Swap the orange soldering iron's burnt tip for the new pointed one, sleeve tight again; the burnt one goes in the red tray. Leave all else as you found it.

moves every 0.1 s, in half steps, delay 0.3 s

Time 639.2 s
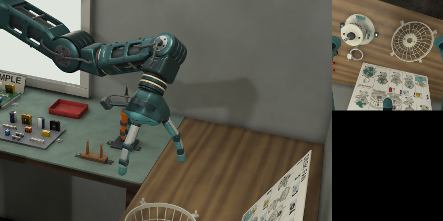C525 R501657526500600500552500585148t500416653i573542653m427542653e453615572

hold
R500494500
R500480500e500482500
R500462500e500464500
R500448500e500454500
R498452501e500456500
R498454501e500458500
R500460500e500458500
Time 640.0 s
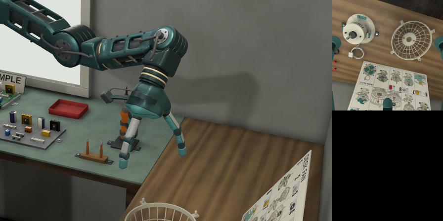C525 R501652526500600500552500585148t500416653i573542653m427542653e454611572

R500466500e500462500
R500480500e498472501
Re498486501
hold
hold
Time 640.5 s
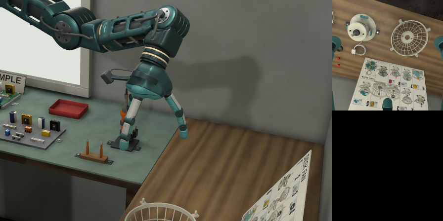C525 R501641526500600500552500585148t500416653i573542653m427542653e454600572

hold
R513514520487510482500t500501500i499500500m501500500
R525528543476520465500t500507500i494497500m506497500
R522538569471524455500t500512500i490494500m510494500
R513532580473524451500t500511500i490494500m510494500
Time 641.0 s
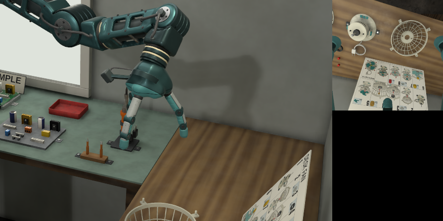C525 R501641526500600500552500585148t500416653i573542653m427542653e453599572

R499532591479524446500t500509500i491495500m509495500
R489528598485522444500t500506500i491495500m509495500
R479526604491518444500t500505500i491495500m509495500
R472524609496516442500t500505500i491495500m509495500
R467520613505516444500t500506500i491495500m509495500
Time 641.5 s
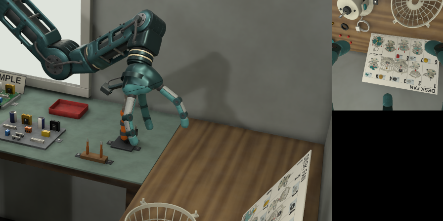C525 R506649545539588473568492573122t500430653i560535653m440535653e443627589

R464518615515516446500t500508500i491495500m509495500
R463518613523514450500t500508500i490494500m510494500
R463520611528516454500t500508500i490494500m510494500
R468520607533518457500t500508500i490494500m510494500
R473522606540518460500t500508500i490494500m510494500
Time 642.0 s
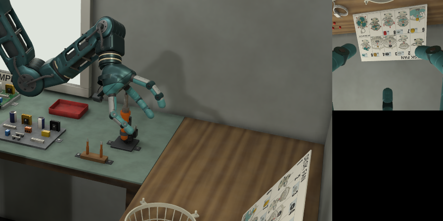C525 R499654573572561466566457561095t500440653i547527653m453527653e419649607

R474524605545520463500t500509500i489494500m511494500
R477524603549524468500t500512500i490494500m510494500
R483522600554528472500t500512500i495497500m505497500
R488522600557530476500t500513500i497498500m503498500
R491524600561534481500t500503499i495497498m505497498
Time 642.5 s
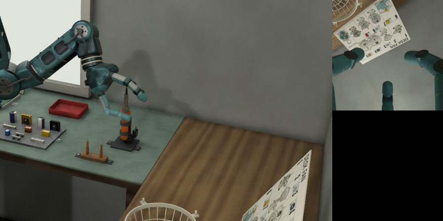C525 R492659601585543469552420530063t500453653i532518653m468518653e399656613

R492526602562538486500t500512496i482490493m518490493
R492524602566542490500t500504500i500500499m500500499
R492524602568546496500t500509498i493496497m507496497
R493522600570552500500t500499501i509505503m491505503
R492522602570556507500t500498501
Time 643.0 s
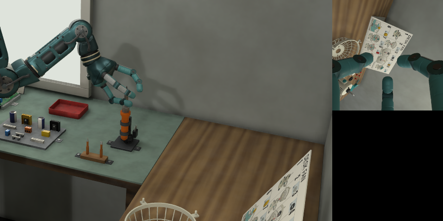C525 R489664624583543465537410478040t500466652i522513651m478513651e395656617

R491522600570560512500
R489522598569564518500
R487522592565568523500
R486520588563570527500
R488518584561574531500
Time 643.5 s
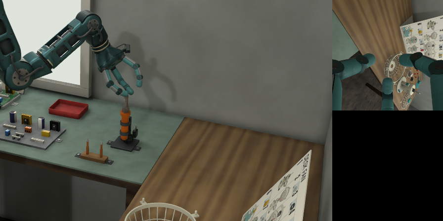C525 R485672653561570462508447415043t500469652i526515652m474515652e403654625

R491518577559576535500
R498514570556578538500
R503512563552578539500
R503506543538554527500
R502502519516524511500
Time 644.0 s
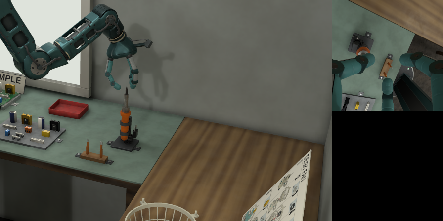C525 R481678675518597482455492411044t500469652i526515652m474515652e413648634

hold
hold
R497500500
hold
R499508498t500504500i497498500m503498500
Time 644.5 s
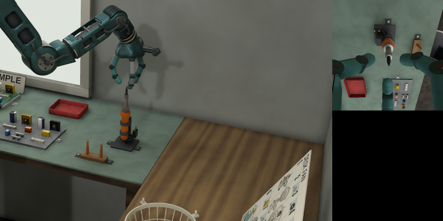C525 R482679683500600499430500429044t500469652i526515652m474515652e419645636

R498528497t500505500
R495548496t500505500i496498500m504498500
R496564498t500502499
R498570501t500511496i486492494m514492494
R500572500t500501500i499500500m501500500
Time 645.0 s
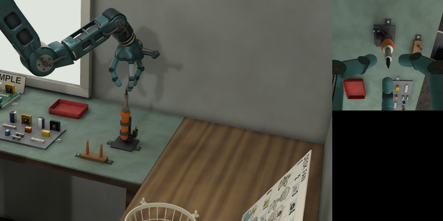C525 R481683683500600499430500429038t500473652i524514652m476514652e418646635

R500562500t500508498i490494496m510494496
R500548500t500495502i506503503m494503503
R500532500
R500516500
hold
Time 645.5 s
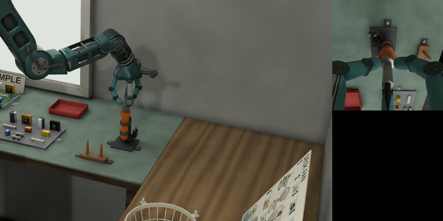C525 R481699683500600499430499429020t500480651i516509650m484509650e414648633

R500500500
hold
Rt500504500i497498500m503498500
R500502500i496498500m504498500
Rt500504500
Rt500504500i496498500m504498500
R500500500501498502500t500504500i496498500m504498500
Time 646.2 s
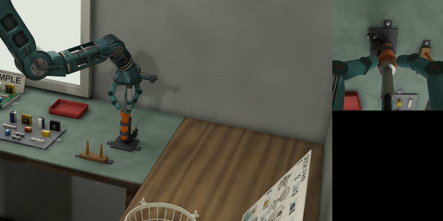C525 R481703683500600499430500429032t500476652i521512652m479512652e414648633

Rt500504500i496498500m504498500
Rt500504498i494497497m505497497
R499502498500498500500t500518490i477487485m523487485
R499502498500494500500t500530480i464479469m537479469
R500500500500486500500t500535475i460477461m541476461
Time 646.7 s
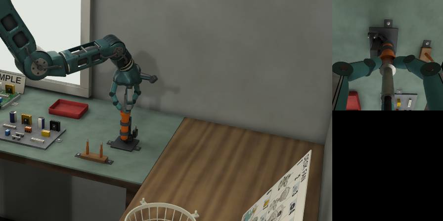C525 R481703683500600500431500428022t500481653i517510653m483510653e414648633

R500498500500472500500t500534476i460477462m540477462
R499498498500452500500i461477463
R499498498500428500500t500533477
R499498498496402501500m539477463
R500498500491386502500
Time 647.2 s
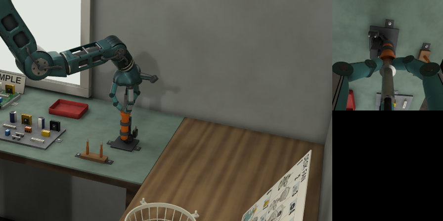C525 R481703683500600500436500423017t500483651i515508651m485509651e415648632

R498498501487378500500
R497498500488378497500
R497498500489376496500
R499498498492378496500
R499496498495378496500
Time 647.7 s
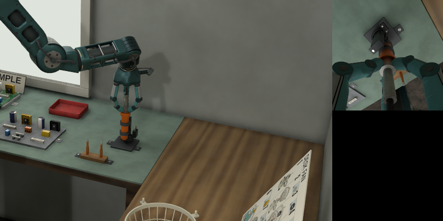C525 R481703683502600494518494402017t500483651i515508651m485509651e426641636

R500496497496380498500
R500498497497380500500
R500498497500380500500
R500496497500378500500
R503496498499378498500
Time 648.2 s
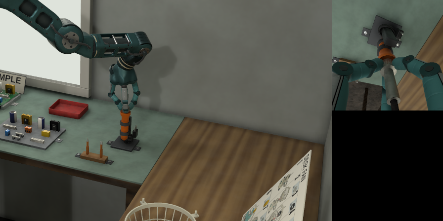C525 R480703683512599496595488470017t500484650i515509651m485509651e436628645

R502498499499378498500
R502498499500378497500
R503498500502378499500
R503498500500380500500
R503498500499378498500t500531479i460477462m540477462
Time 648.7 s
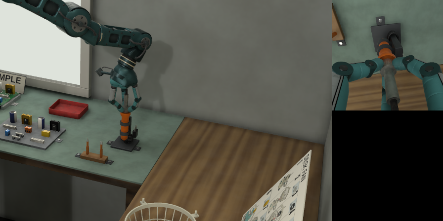C525 R480703683508599508572488569017t500484650i515509651m485509651e439620653

R501498502500378497500
R501498502502378499500
R501498502500380500500
R501498502500380500500
R500498503503378500500
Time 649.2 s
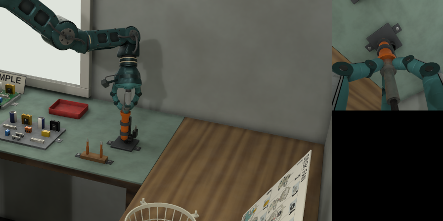C525 R481703682497599511473488596017t500484650i515509651m485509651e429631651

R498498501503378500500
R498498501501378502500
R498498501500380500500
R498498501500398500500
R498498501500440500500
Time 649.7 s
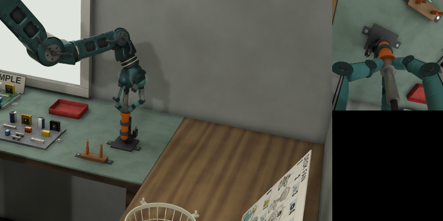C525 R481703683488599504406488532017t500484650i515509651m485509651e420641643

hold
R499498498501498502500
hold
hold
hold
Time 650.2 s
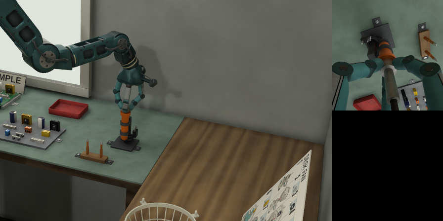C525 R481703683490599494411488455017t500484650i515509651m485509651e419644639

hold
R497496500
R496496498
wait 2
R496494498t500520489i472485480m528485480
Rt500504499i495497498m506497498
R497494500498508501500t500499500i501500500m499500500
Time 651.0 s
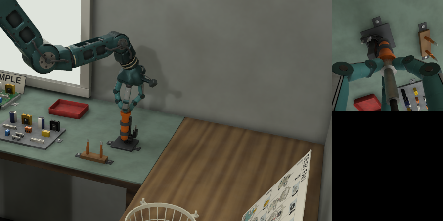C525 R481703683490599495411489456017t500484650i515508651m485509651e418644638

R497494500498518501500t500499500
R497496500500538500500t500499499i501501499m499501499
R499498498500560500500t500499499i501501499m498501499
R499500498501588502500
R499502498500608500500t500500499i501501500
R499500498500620500500
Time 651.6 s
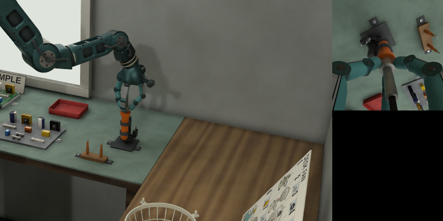C525 R481702683489599497404488473024t500479651i517510652m483510652e418644639

R499500498500624500500
R500498500500624500500
R500500500500622500500
R500498500500622500500
R500500500498622501500
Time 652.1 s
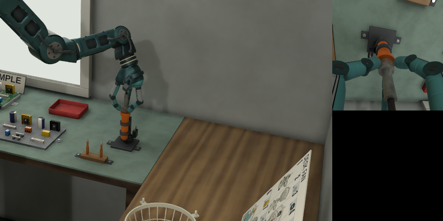C525 R480702682491599509425487565026t500479650i518510651m481511651e422639645

R500498500498622501500t500501500
R499498498500622500500t500500501i502501500m499501500
R499500498500624500500t500499501i502501501m498501501
R500500500500624500500
R500498500500622500500t500498501i502501501
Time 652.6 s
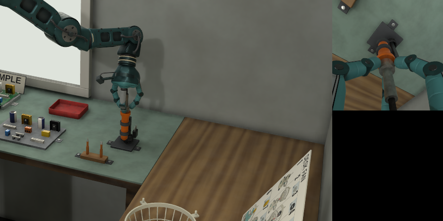C525 R480702683501599512511488599026t500479650i518510651m481511651e432628652

R500498500500622500500t500497501
R498500501500622500500
R501500502500622500500
R500500500503622500500m499501500
R500500500503622500500
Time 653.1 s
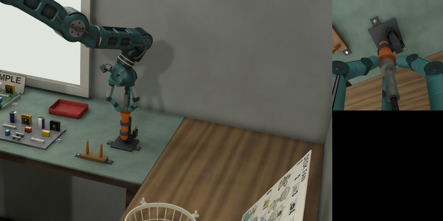C525 R480702683512599504592487536030t500477652i521512652m479512652e438623650

R498502501500622500500
R500500500500622500500
R500500500500622500500
R500500500502622499500
R500500500502622499500
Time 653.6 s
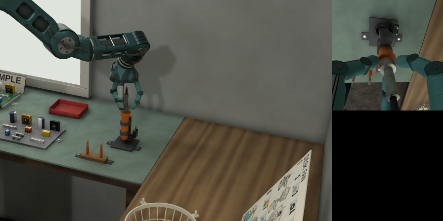C525 R480702683509599490568487428032t500476652i521512652m478512652e433633642

R500500500500622500500
R500500500500622500500
R500500500502614499500
R500500500502576499500
R501500502
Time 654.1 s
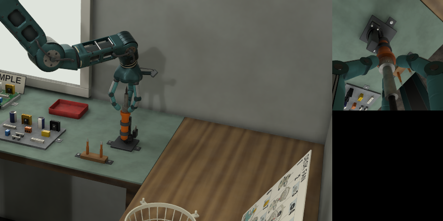C525 R481702683496599488468487406032t500476652i521512652m478512652e423642637

hold
hold
hold
hold
hold
R498502501
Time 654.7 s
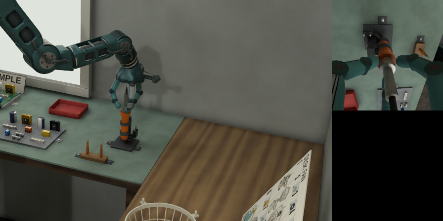C525 R481702683492599491431488429032t500476652i521512652m478512652e419644637

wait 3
Rt500504500i496498500m504498500
R502502499
Rt500504500i496498500m504498500
Rt500504500i496497500m504498500
Rt500504500i496498500m504498500
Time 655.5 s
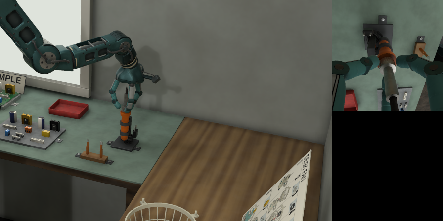C525 R481702683492599491431488429029t500477652i520511652m480512652e419644637

R498500501500498500500t500499500i499500500m504498500
R498500501500492500500t500503499i495497498m504498498
R498500501500482500500t500510496i487493493m511493494
R500500500500468500500t500516492i480488488m518490489
R500500500500452500500t500512495i485491492m513493493
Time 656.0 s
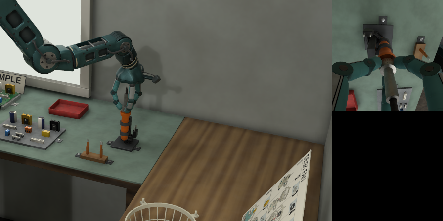C525 R481702683492599491432488428023t500480653i517510653m484510653e420644637

R500500500500432500500t500511495i485491492
R497500500500416500500
R497500500500400500500
R497500500498390501500i484490491m513493493
R499500498498384501500t500513494i482489490m515491492
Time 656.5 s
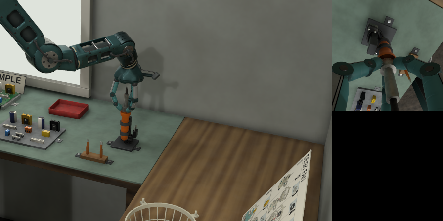C525 R481703683496599488467488407020t500482652i516509652m485509652e421643637

R499500498500384500500t500514493i480488488m517490490
R499498498500384500500t500515492i480488487m518490489
R499498498498384501500i480488487
R499500498498382501500i480488487
R499498498500382503500
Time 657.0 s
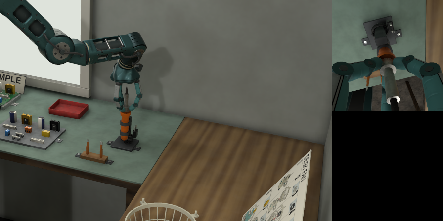C525 R481703683508599490559487420019t500482652i516509652m485509652e429637640

R499498498501384502500
R499498498500386500500
R499498498500384500500
R500498500500384500500
R500498500500384500500
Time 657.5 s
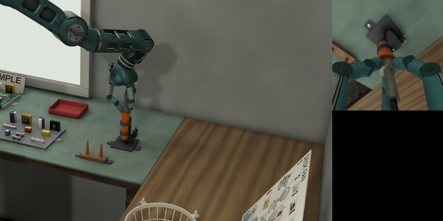C525 R481703683512599502599488510019t500482651i516509652m485509652e438625648

R500498500499384498500
R500498500499384498500
R500498500499384498500
R500498500500382500500
R500498500500384500500i481487488
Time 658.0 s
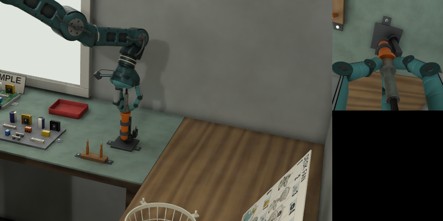C525 R481702683505599511543488590019t500482651i515509652m485509652e436623653

R501498502502384499500
R501498502502384499500
R498498501502382499500
R498498501502382499500i481487488
R498498501502384499500t500515493i481487488
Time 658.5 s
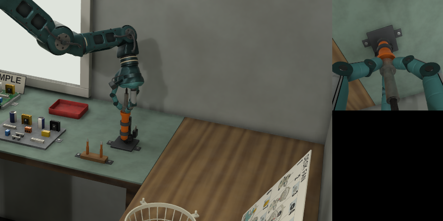C525 R481702683492599510445488583019t500482651i515509652m485509652e427634649

R498498501503384500500i481487488
R498498501503384500500i481487488
R498498501503390500500i481487488
R498498501503428498500i481487488
R500498500504470499500i481487488
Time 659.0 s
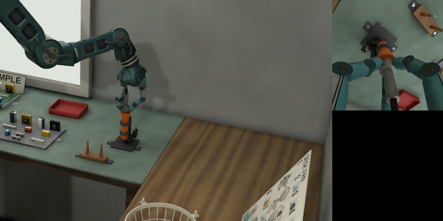C525 R481702683487599498401487496019t500482652i515509652m485509652e420642642

Ri481487488
Ri481487488
Rt500511495i486490492m514492493
Rt500504499i495496498m505497498
R500496500500502500500t500499500i501500500m499500500
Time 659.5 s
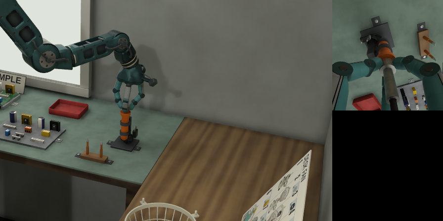C525 R481702683489599494411488455019t500482652i515509652m485509652e419644638

R500496500500508500500t500499500
R500498500500518500500t500498499i501501499m499501499
R500500500500538500500t500498499i502501499m499501499
R500500500500560500500t500497500i503502500m497501500
R499500498500588500500t500498500
R499500498500610500500i503502500m498501500
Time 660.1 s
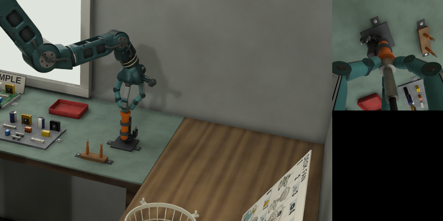C525 R481702683489599495408488463024t500479652i517510652m482510652e419644639

R500498500500620500500t500499500i502501500m498501500
R500500500500622500500
R500500500500622500500t500499501
R500500500499622498500
R498498501499622498500
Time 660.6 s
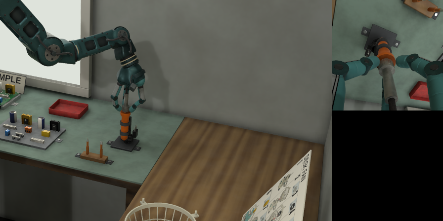C525 R481702682489599506413487547031t500476652i521512652m480512652e421641644

R498498501500622500500
R500498500500622500500
R500500500500622500500
R500500500500622500500
R500500500500622500500
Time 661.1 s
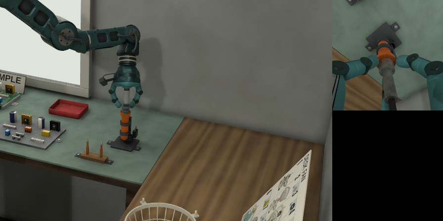C525 R480702683500599512501488599032t500476653i521512652m479512652e430630651

R500498500500622500500
R500498500500622500500
R500500500501622502500
R500500500503622500500
R500500500502624499500
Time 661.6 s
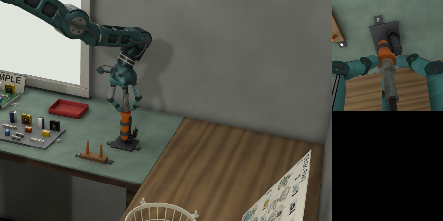C525 R481702683511599506583487555032t500476653i521512652m479512652e438621652

R498500501500622500500
R498500501501622502500
R500502500500622500500
R500502500500622500500
R500500500502622499500
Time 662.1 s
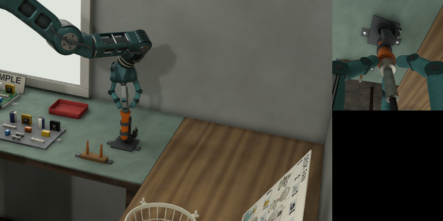C525 R481702683510599493582487444032t500476653i521512652m479512652e434631644

R500500500502622499500
R500500500500622500500
R500500500500622500500
R500500500502614499500
R500500500502574499500
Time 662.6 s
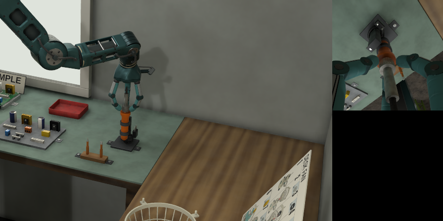C525 R481702683498599488489487401032t500476653i521512652m479512652e425641637

hold
R498500501499506498500
hold
hold
R500502500t500503500i498499501m501499501
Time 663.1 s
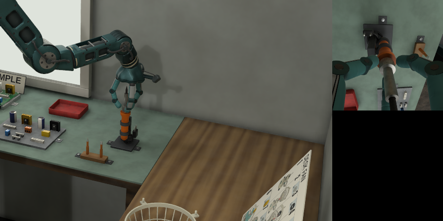C525 R481702683492599492431488429032t500476653i521512652m479512652e420644637

Rt500506500i497498501m503498501
Ri496498500
R500500500501498502500t500506500i495497500m505497500
Rt500501500i495497500m505497500
R499500498498496501500i499500500m505497500
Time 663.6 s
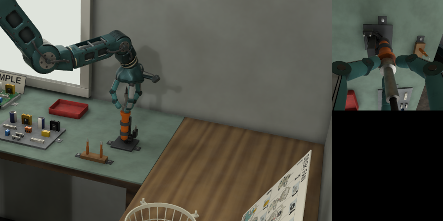C525 R481702683492599491430488429027t500479653i519511653m480511653e419644637

R499500498498492501500t500505498i495497498m504497498
R500502500500484500500t500512495i488493494m511494494
R500502500500470500500t500515493i484491491m514491491
R497500500500452500500
R497500500500432500500t500513494
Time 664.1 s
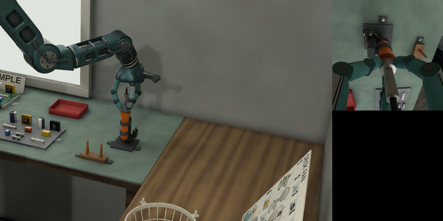C525 R481702683492599491434488426021t500481653i517510653m484509653e420644637

R497500500500416500500
R497498500500400500500t500514493i483490490m515491491
R497498500500388500500t500516492i482489489m517490489
R499500498498384501500t500518491i480487487m519489488
R499498498498384501500i480487487
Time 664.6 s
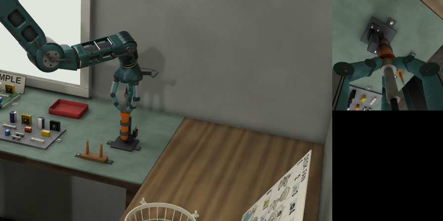C525 R481702683498599488483488402019t500482653i516509653m485509652e422643637

R499498498500384500500t500517492i480487487
R499498498501384502500
R499498498498384501500
R499498498498384501500
R500498497500384500500
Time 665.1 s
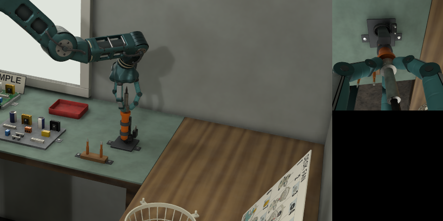C525 R480702683510599492574487434019t500482652i516509652m485509652e431635641

R500498497500384500500
R500498500500384500500
R500498500498384501500
R500498500500384500500i480487488m519488488
R500498500500384500500i480487488m519488488
